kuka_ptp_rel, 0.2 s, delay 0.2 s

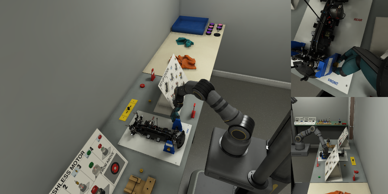R joints 11 52 -28 93 -132 -71 145, 399 -107 47, -57 64 -52, 67 -1 -75, 8, tips 13 25 104, 13 54 105, 6 37 55. Torso joints 583. Base. Camera 230 706 1066, 32 -66 -68, -92 -38 -6

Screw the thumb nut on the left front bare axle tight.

PTP_REL {A1 12.31, A2 0.38, A3 6.98, A4 8.99, A5 19.36, A6 -4.86, A7 -35.45}
GRIP(16.5)
SET_thumb({thumb_x -0.7, thumb_y -4.8, thumb_z -0.1})
SET_index({index_x -1.0, index_y 3.6, index_z 0.1})
SET_middle({middle_x 0.1, middle_y 0.1, middle_z 4.3})
